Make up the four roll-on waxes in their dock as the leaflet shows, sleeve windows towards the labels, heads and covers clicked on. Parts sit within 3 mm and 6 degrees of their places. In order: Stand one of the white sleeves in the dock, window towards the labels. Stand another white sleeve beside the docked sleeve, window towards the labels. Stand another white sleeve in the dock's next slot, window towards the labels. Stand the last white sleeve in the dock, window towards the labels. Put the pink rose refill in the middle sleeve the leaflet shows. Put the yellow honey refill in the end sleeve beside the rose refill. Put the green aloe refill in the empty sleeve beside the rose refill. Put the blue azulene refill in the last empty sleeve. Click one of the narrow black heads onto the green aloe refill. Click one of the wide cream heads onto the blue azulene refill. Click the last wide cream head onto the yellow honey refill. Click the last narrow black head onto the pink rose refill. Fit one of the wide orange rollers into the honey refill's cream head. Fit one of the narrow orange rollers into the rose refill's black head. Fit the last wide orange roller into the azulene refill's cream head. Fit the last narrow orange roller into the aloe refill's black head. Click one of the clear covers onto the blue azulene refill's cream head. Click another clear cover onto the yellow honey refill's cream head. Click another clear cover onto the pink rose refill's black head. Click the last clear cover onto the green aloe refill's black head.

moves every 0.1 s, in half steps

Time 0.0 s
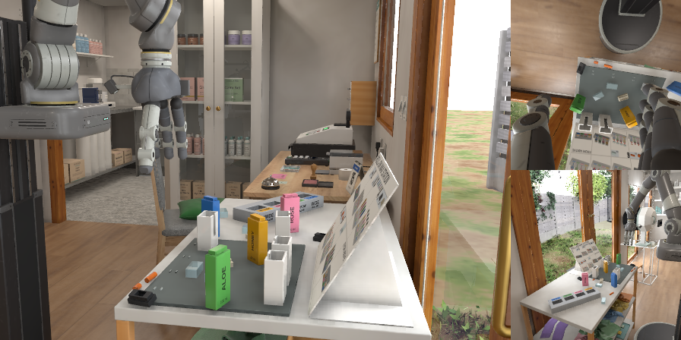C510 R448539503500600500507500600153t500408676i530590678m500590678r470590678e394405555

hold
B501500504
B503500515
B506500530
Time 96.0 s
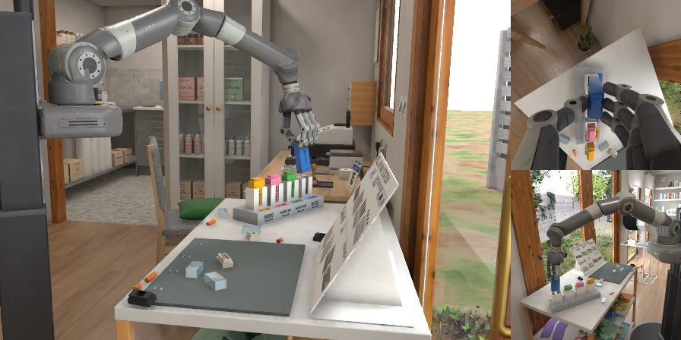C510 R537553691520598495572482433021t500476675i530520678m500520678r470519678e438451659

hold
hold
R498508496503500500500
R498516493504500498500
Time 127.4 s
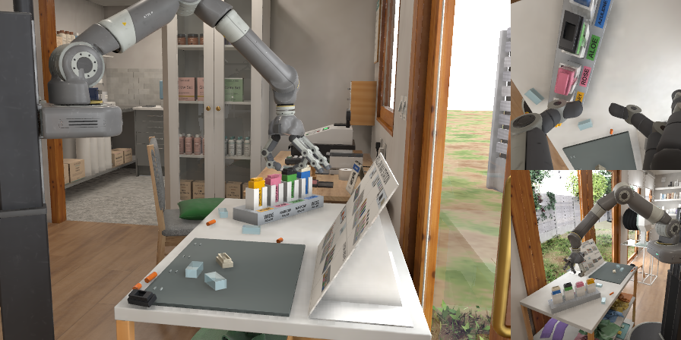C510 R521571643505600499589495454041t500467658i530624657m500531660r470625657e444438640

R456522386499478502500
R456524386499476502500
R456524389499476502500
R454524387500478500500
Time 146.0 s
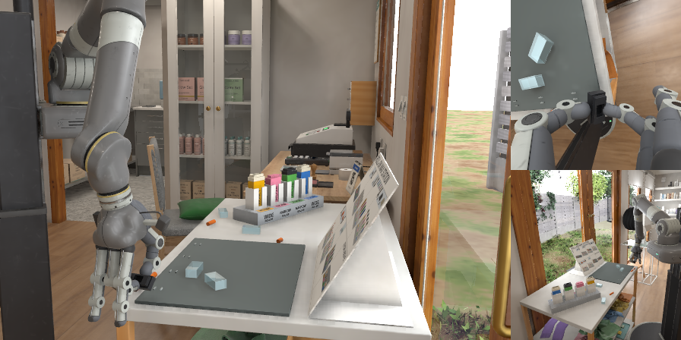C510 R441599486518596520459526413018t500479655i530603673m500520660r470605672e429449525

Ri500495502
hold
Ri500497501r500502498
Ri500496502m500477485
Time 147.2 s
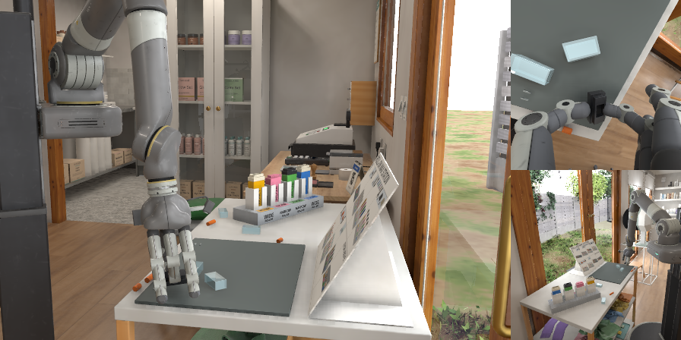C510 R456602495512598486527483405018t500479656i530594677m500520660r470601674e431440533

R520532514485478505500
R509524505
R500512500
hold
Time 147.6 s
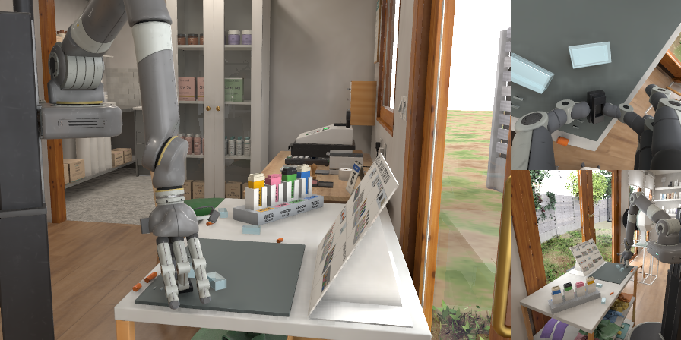C510 R458607496511598482533479408018t500478657i530594677m500520660r470601674e433444531

hold
Rt500508497m500480486r500506497
R500500500t500504499m500490495r500503498
Rt500499500m500501500r500499500
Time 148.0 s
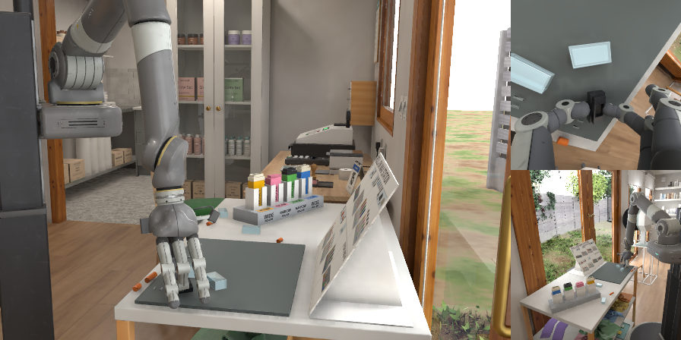C510 R458607496511598482533479408018t500478657i530594677m500520661r470604673e432444531

Rt500498500m500502500r500496502
Rt500497500m500503500r500495503
Rt500496500m500504499r500497502
Rt500490501i500511494m500510499r500507496
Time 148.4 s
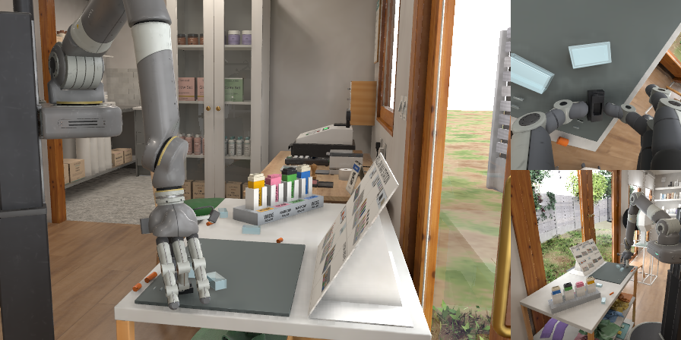C510 R458607496511598482533479408026t500475657i530594677m500524660r470600675e432444531

Ri500517491m500509500r500515490
Rt500493501i500517490m500506500r500520486
Rt500497500i500516489
Ri500514489r500510492
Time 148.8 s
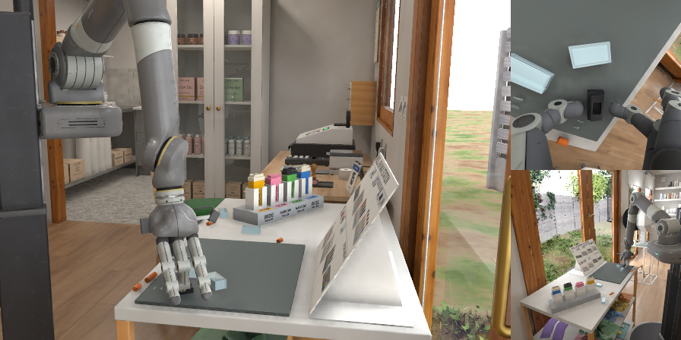C510 R458607496511598482533479408041t500467658i530615665m500531660r470619662e432444531

Ri500512491r500506495
Rr500504496
Rr500503497
hold
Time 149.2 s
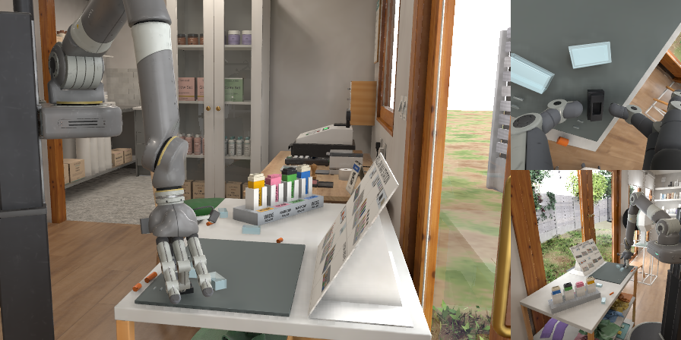C510 R458607496511598482533479408041t500467658i530624657m500531660r470621660e432444531

Rr500504496
hold
Ri500500499
R500504500505498504500
R501508498512500508500i500501499
R504510498515500510500
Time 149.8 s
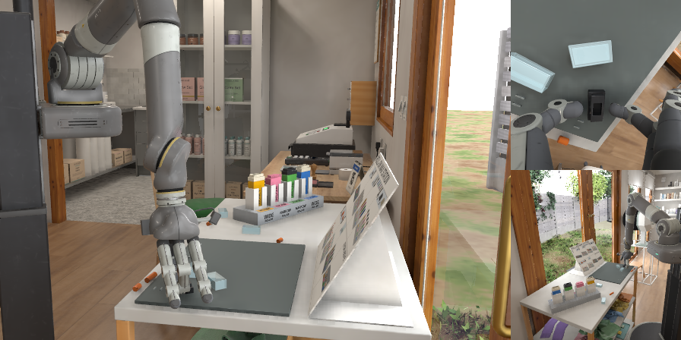C510 R458607496508599488534486407041t500467657i530621660m500531660r470621660e438446535

R505510497515500513500t500499501i500503497e574536558
R504508498509500511500i500504496e553530543
Rt500499502e523514517
Rt500505501i500504496m500495500r500503497
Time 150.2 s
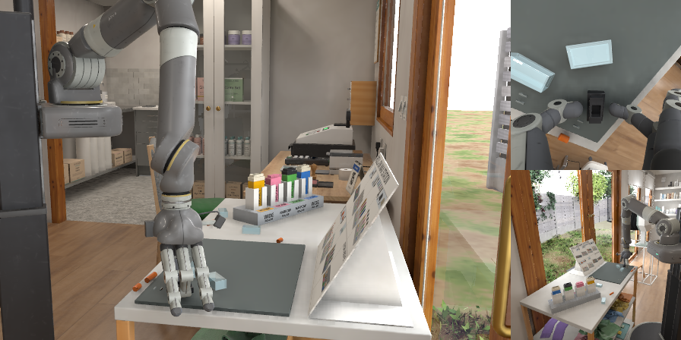C510 R458608496502600494534494406041t500467657i530621660m500531660r470621660e448451543

hold
Rm500495500
R503504497m500495500
Rt500503501i500504496m500495500
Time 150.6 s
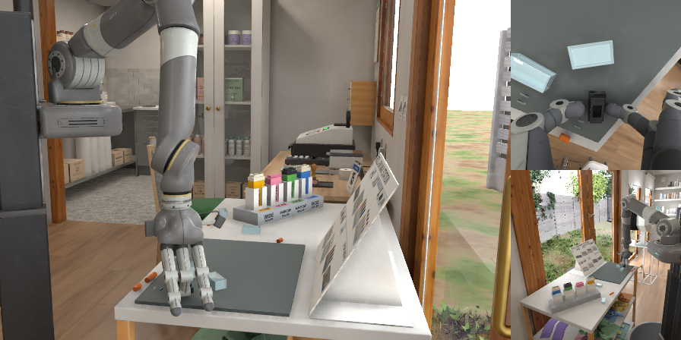C510 R458608497502600494534494406032t500470657i530620661m500525660r470620661e448451543

Rm500495500
Rt500498500m500495500
Rt500498500m500495500
Rm500495500
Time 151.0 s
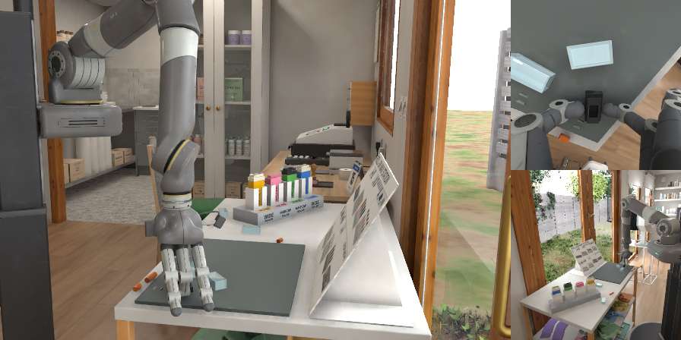C510 R458608496502600494534494406027t500469657i530620661m500519660r470620661e448451543

Rm500495500
Rm500495500
Rt500503501m500498499
Rt500509498i500502498m500491494r500502498
Rt500514496i500499501m500483490r500498502
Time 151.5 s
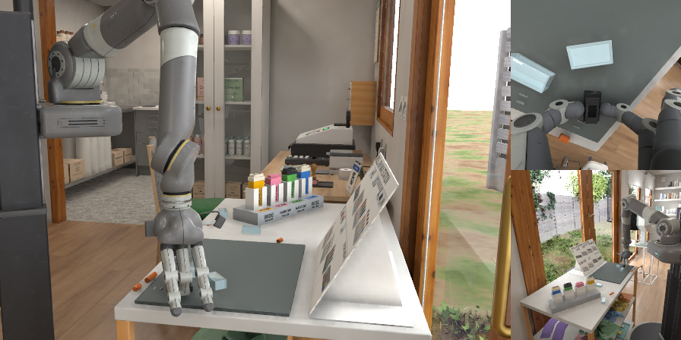C510 R458608496502600494534494406022t500470657i530619662m500516659r470620662e448451543

Rt500516494i500495504m500480487r500494504
Ri500494505m500480488r500493505
Rt500516494i500493505m500479488r500493505
Ri500494504r500492505
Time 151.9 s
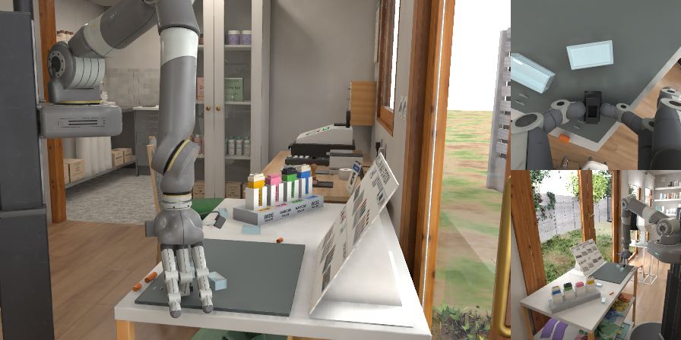C510 R458608496502600494534494406021t500472657i530611668m500516659r470612667e448451543

Ri500496503r500492505
R503496497r500492505
R503478497i500502499r500492505
R500462500
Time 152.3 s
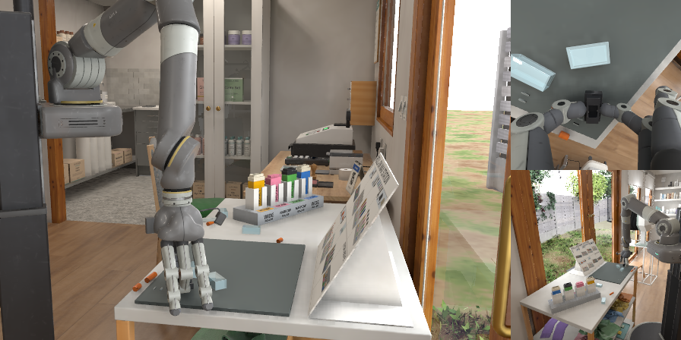C510 R459605496502600494534493406020t500473657i530608670m500516660r470602673e448449544

R499454502
R500462500
R500480500
hold
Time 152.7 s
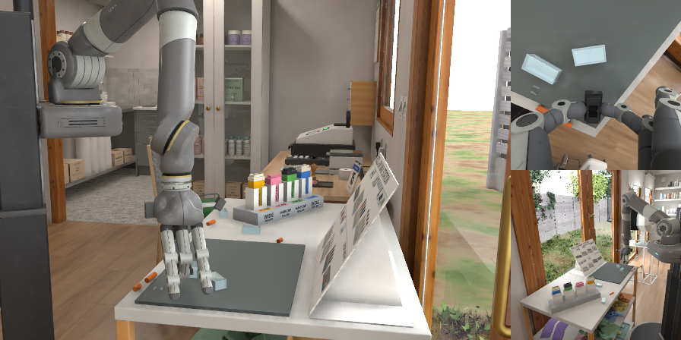C510 R459599496502600494534493406020t500473657i530608670m500516660r470600675e447443548

hold
hold
hold
R504484517500502500500
R512468539503506500500
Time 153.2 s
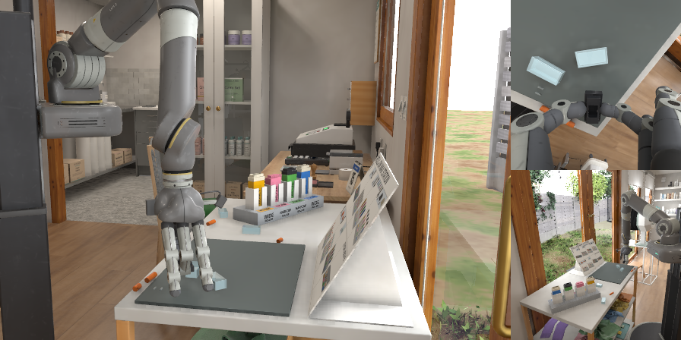C510 R459596499502600494533493406020t500473657i530608670m500516660r470600675e447442549

R524460570503516500500
R532462598503526500500
R537466613503540500500
R538470616504552501500
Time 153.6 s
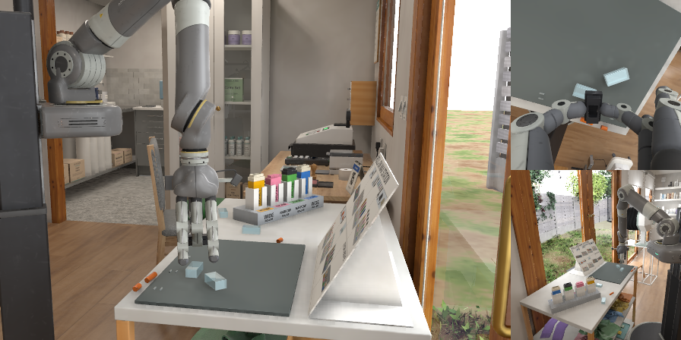C510 R466588520502600496509495400020t500473657i530608670m500516660r470600675e450434567

R539472615506560502500
R540476616506564502500
R539478618506564502500
R538478616507564504500
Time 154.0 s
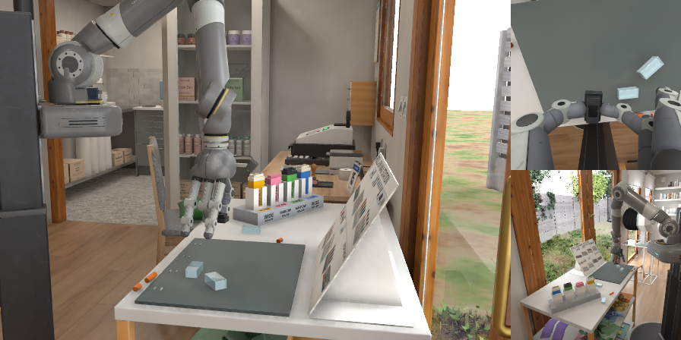C510 R475583546499600500461499408020t500473657i530608670m500516660r470600675e454432595

R538478616506564505500
R538480616505564504500
R539482618505564504500
R539482618505564507500
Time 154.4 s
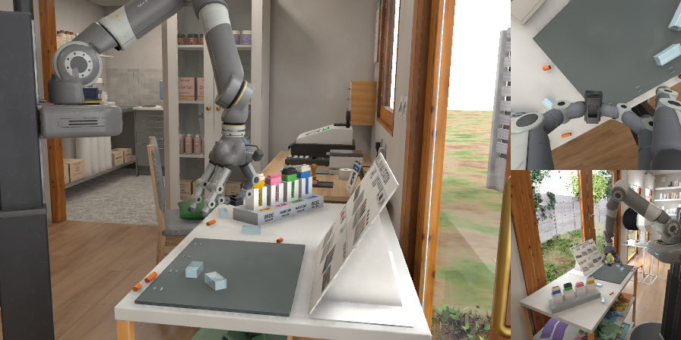C510 R483578572497600504421500438020t500473657i530608670m500516660r470600675e451433620

R540482616505564507500
R540482616502566507500
R538482616502566507500
R538484616503564508500
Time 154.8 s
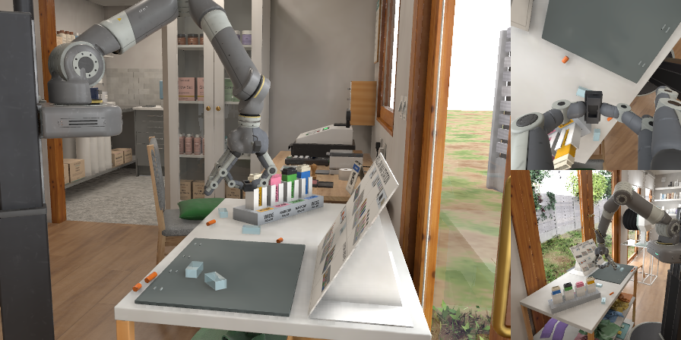C510 R491574598495600508401496484020t500473657i530608670m500516660r470600675e444438641

R540484616503564508500
R540484616502564510500
R539486618502564510500
R538488616501564508500
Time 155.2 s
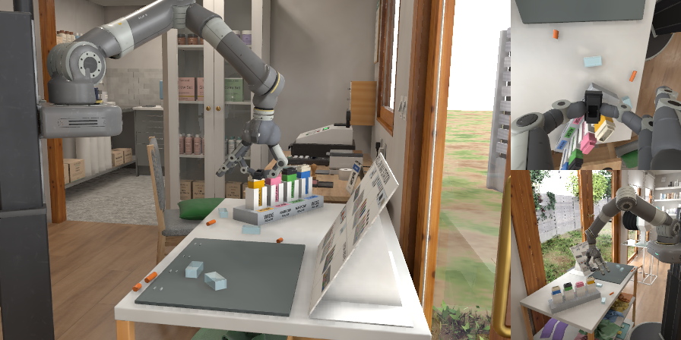C510 R500570624492599512406489533020t500473657i530608670m500516660r470600675e437446657

R539490618501558508500
R539490618501552508500
R538496616502540507500e482554543
R537502608502528504500e481576550
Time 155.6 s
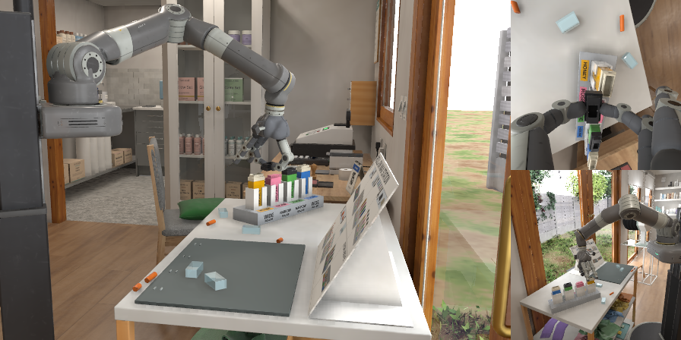C510 R509569650491598515425483564020t500473657i530608670m500516660r470600675e431456667

R526512583502514501500e487572539
R517518554502504501500e493554523
R510514522503502500500e498534512
hold
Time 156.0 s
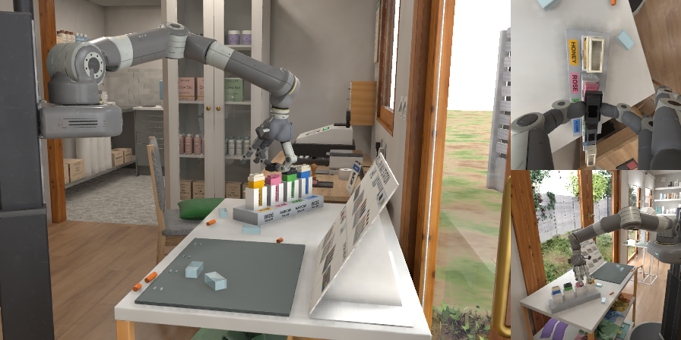C510 R512572660490598515428482567020t500473657i530608670m500516660r470600675e429469674

hold
hold
hold
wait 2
R500500497
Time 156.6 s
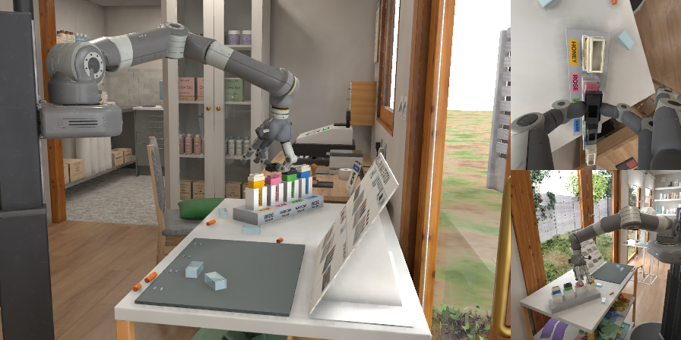C510 R512571660491598516428482567020t500473657i530608670m500516660r470600675e429469674

Rt500515493m500478489
hold
hold
R499508502
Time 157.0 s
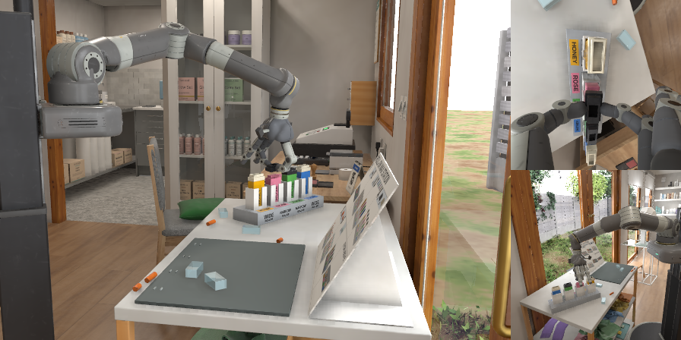C510 R512572660491598516428482567020t500473657i530608670m500517661r470600675e429469674

R499514502
R499516502
R499512502
R498508506e494514508
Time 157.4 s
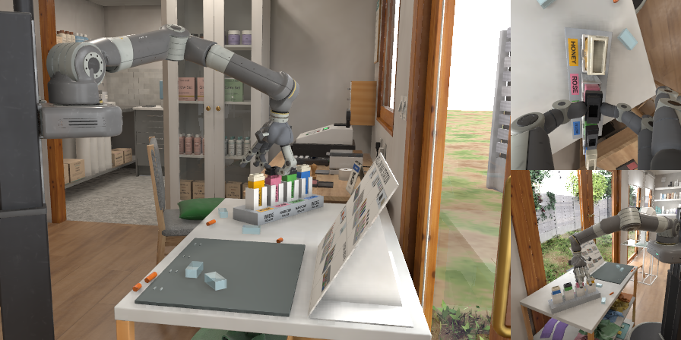C510 R512575660491598516428482567020t500473657i530608670m500517661r470600675e430471674

R499506510498502499500e490522512
R500506506493502496500e476546525
R499506502484500494500e460580537
R499506504482498493500e456598536
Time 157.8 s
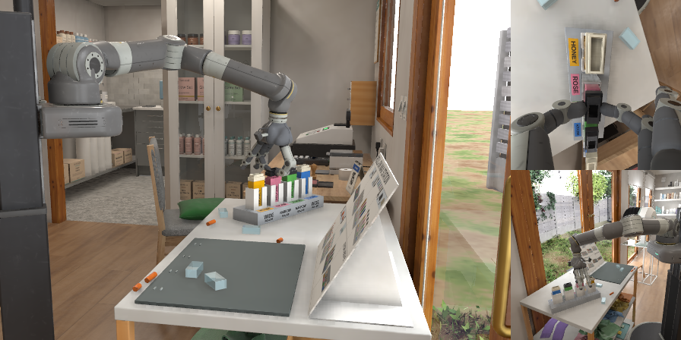C510 R512576661493599510428488568020t500473657i530608670m500517661r470600675e425481679

R499508504482498493500
R499514502488500495500
R498518499e488550505
R500522497e497536500
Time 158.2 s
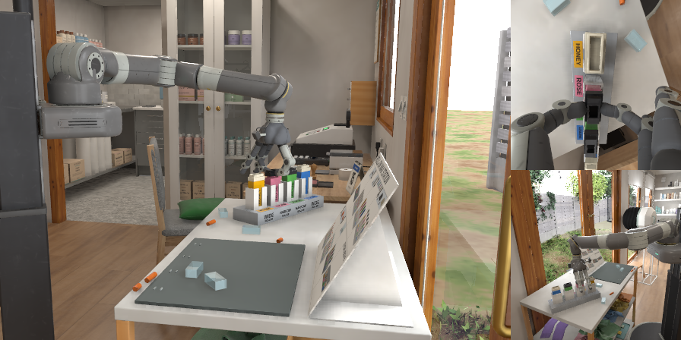C510 R512577661497600501428497569020t500473657i530608670m500517660r470600675e419495683

R500522500e501520498
R497518500
R497512500
R497504500
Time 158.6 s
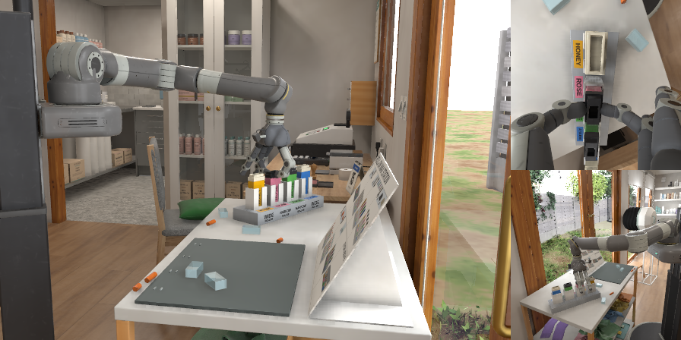C510 R512578661497600501428497569020t500473656i530608670m500517660r470600675e419496683

R498496499
R500486500
R500478500
R500482500m500477486
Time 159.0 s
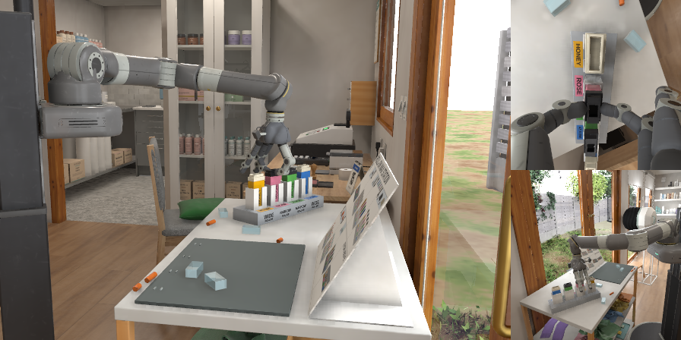C510 R512576661497600501428496569020t500473657i530608670m500517661r470600675e419494683

hold
hold
R500510500
R498518499t500511495m500482490
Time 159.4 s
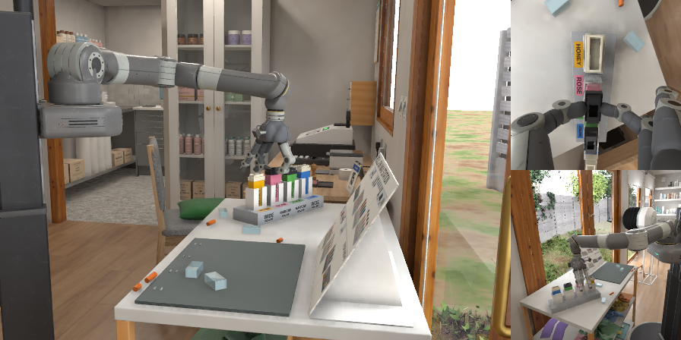C510 R512576661497600501428497569020t500473657i530608670m500517661r470600675e419494683

R500514500t500504498m500493497
R500504500t500499500m500501500
Rt500498500m500502500
Rt500497500m500503500
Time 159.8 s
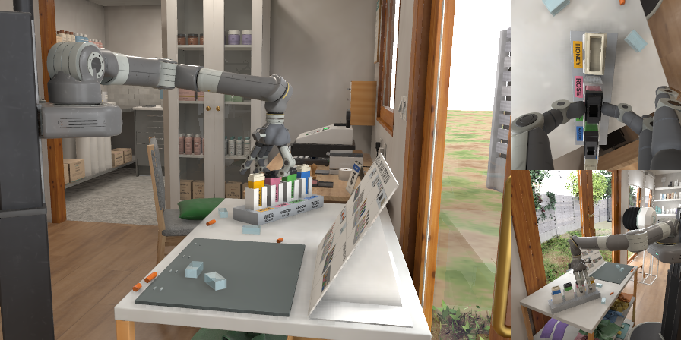C510 R512577661497600501428497569025t500471657i530608670m500519661r470600675e419495683

R500502500t500496500m500503500
Rt500491502i500508494m500512499r500512492
Rt500493501m500510499r500518488
Rt500497500i500508494m500507499r500519487
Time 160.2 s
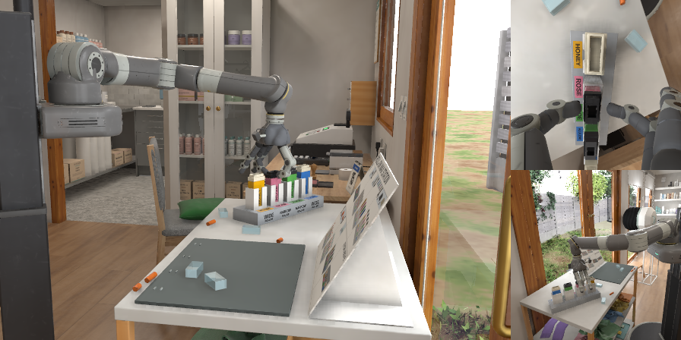C510 R512578661497600501428497569041t500464658i530614666m500529660r470612667e419495683

Rt500502500i500510492r500514489
Rt500505500i500509493r500509493
Rt500504500
Ri500503497r500503497
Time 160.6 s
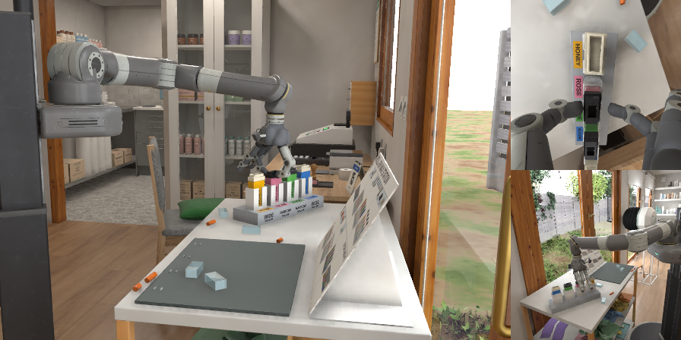C510 R512578661497600501428497569038t500468658i530622659m500530660r470624657e419495683

hold
Ri500503497r500501499
Ri500504496r500503497
Rr500503497
Rr500504496
Ri500505496
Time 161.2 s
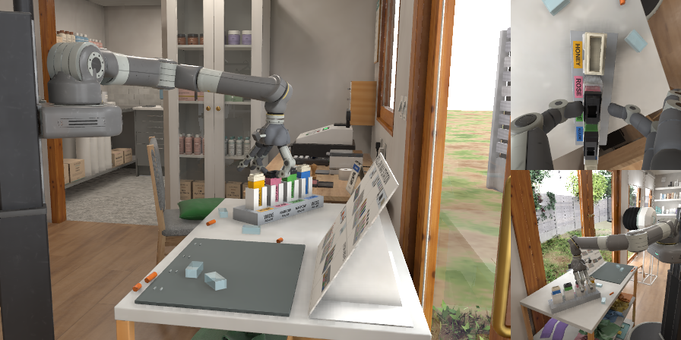C510 R512578661497600501428497569038t500468658i530622660m500530660r470620661e419495683

Rr500505496
Ri500503497
Rr500504496
R499500502r500501499
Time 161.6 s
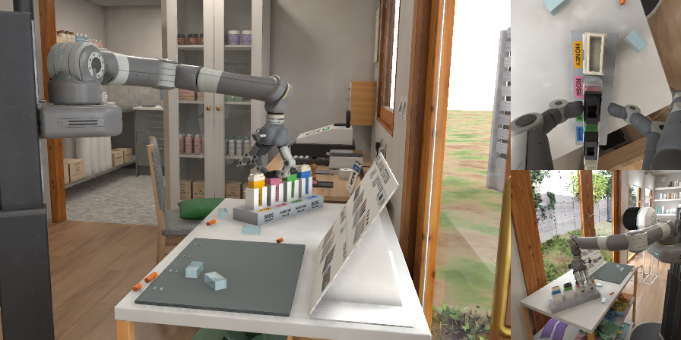C510 R512578661497600501428497569038t500468658i530625657m500530660r470624657e419495683

hold
hold
hold
R500476497
R496454489t500504500m500496500
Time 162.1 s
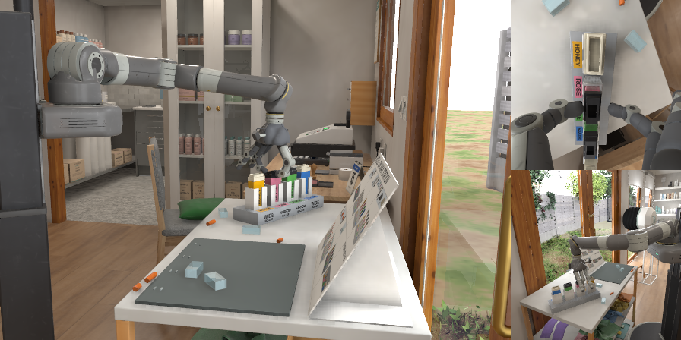C510 R511576661497600501427497569038t500468658i530625656m500530660r470624657e418494683

R477450456500498500500t500505500m500495500
R460460421500496500500m500495500e485462505
R450480399498494499500t500504500m500495500e485474505
R446498391498492499500m500495500e493480502
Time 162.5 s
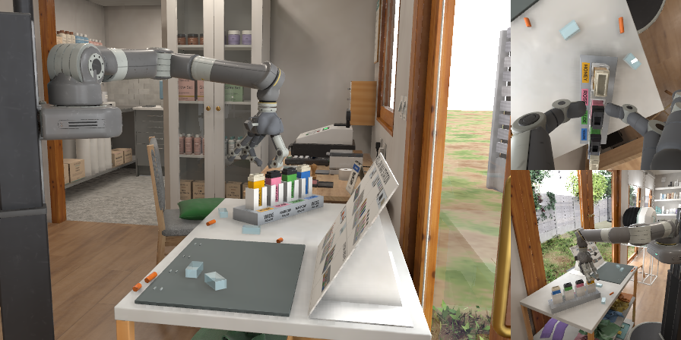C510 R504568646498600501425497567028t500473658i530625656m500524660r470624657e415486684

R446510391500490497500t500503500e501486498
R444516389497490497500t500503500
R443518391497488497500t500499500
R445522392497488497500t500502499i500497502m500495498r500498502
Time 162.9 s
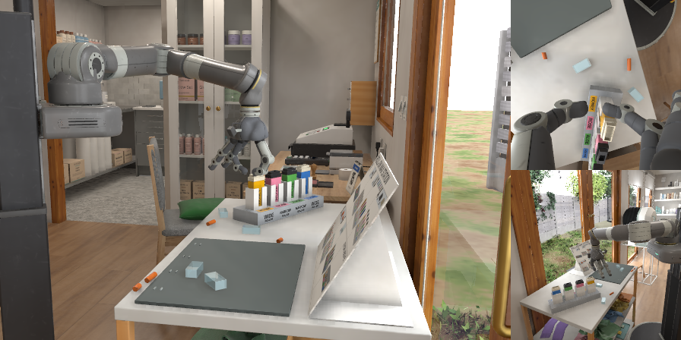C510 R492571622501600501420500560022t500475658i530625656m500521660r470624657e417483683

R448524392497490497500t500502500i500500501m500499500r500500499
R446526394495490496500t500503498i500499501m500496498r500499501e537508481
R445526392497488495500t500502500i500502499m500502501r500501499e542512478
R445528392498488496500r500504496
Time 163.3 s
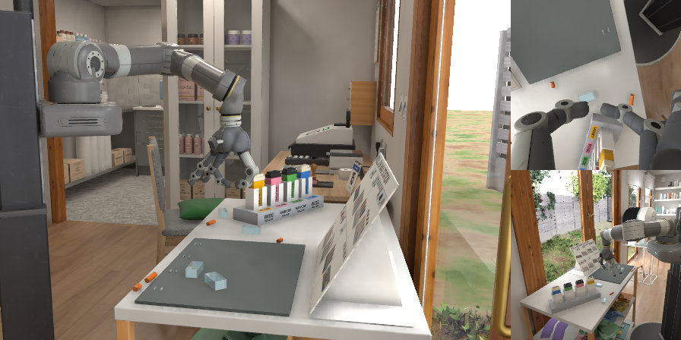C510 R480576598504600500415504552017t500477657i530624657m500518659r470622659e425484679

R446528394497490497500r500503497
R448526395495490496500
R445528395495488496500r500503497e572518446
R445530395497488497500e580528431
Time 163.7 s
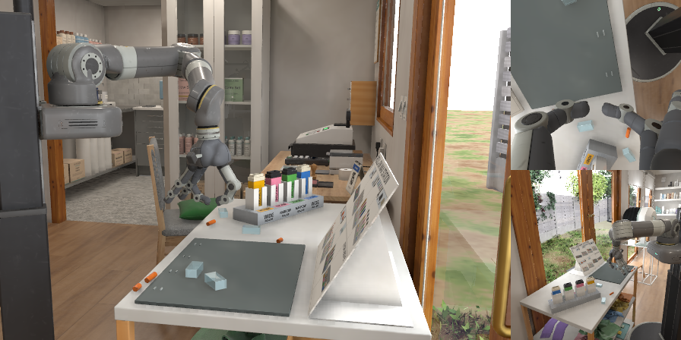C510 R468583575507600498411507545019t500478658i530625657m500520660r470622659e441486668

R448532395498488496500
R446532394497490495500
R445530395495490496500
R446530396495488496500
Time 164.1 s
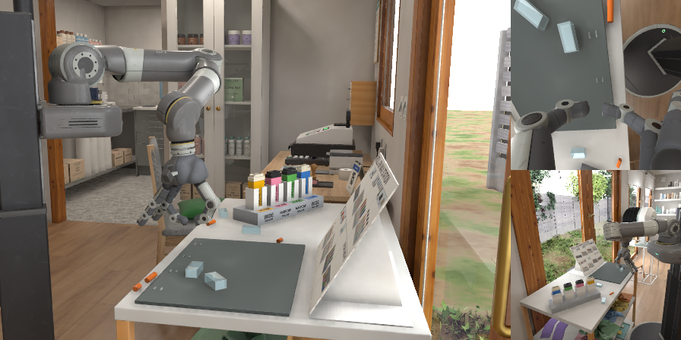C510 R456590552510599498407510536019t500478658i530625657m500520660r470622659e459491647

R448532395495490496500e560542380
R448534398497492497500e550544377
R447536399497492497500e539542371
R451538406e526542377
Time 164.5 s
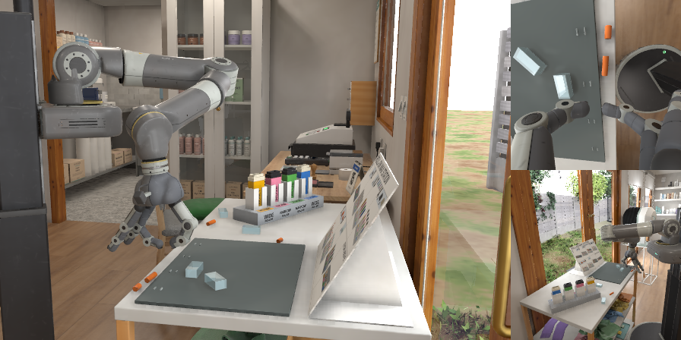C510 R445597529513599497405514529019t500478658i530625657m500520660r470622659e471500618

R463534429
R477528456
R490516481
R497504495
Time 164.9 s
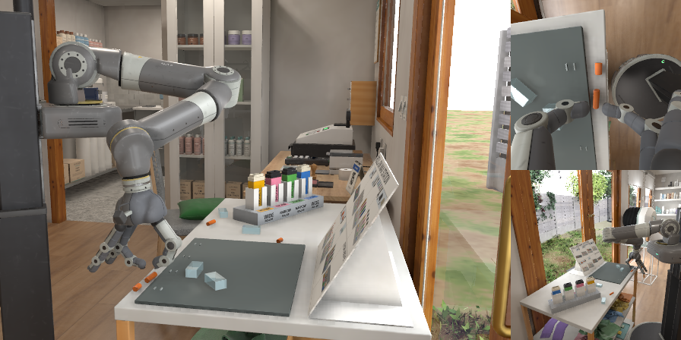C510 R439604518514599497405514529019t500478658i530625657m500520660r470622659e473505603

hold
hold
R502512501500498500500
R503524503
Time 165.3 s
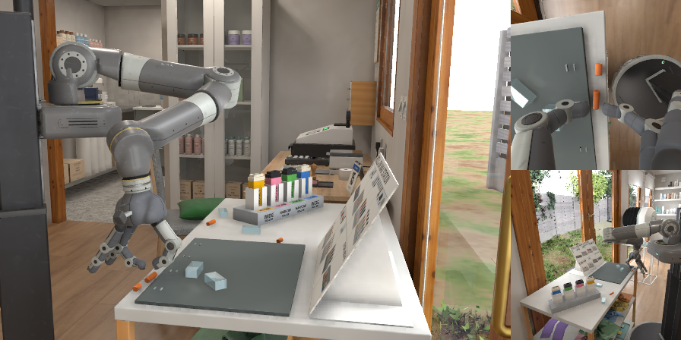C510 R439605518513599496405514528019t500478658i530625657m500520660r470622659e473506604

R503528503
R502524504497500500500
R502514501
hold
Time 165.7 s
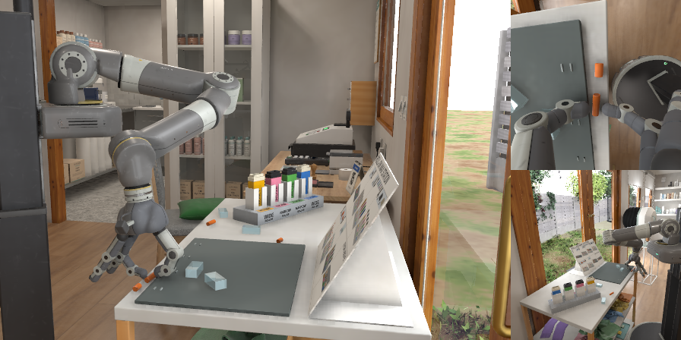C510 R439609518514599495405514528019t500478657i530625657m500520660r470622659e472510605

R499504502
Rt500503501m500496500r500503498
Rt500504501m500495500
Rm500495500
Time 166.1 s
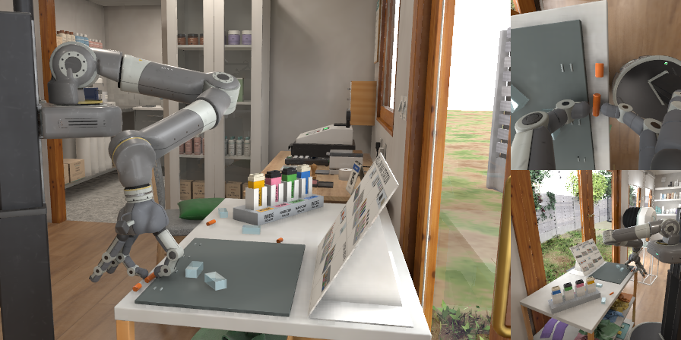C510 R440609518514599495405515528015t500479657i530625657m500517660r470623658e472510605

Rt500504501m500495500
Rm500495500
Rm500495500
Rt500499500m500495500
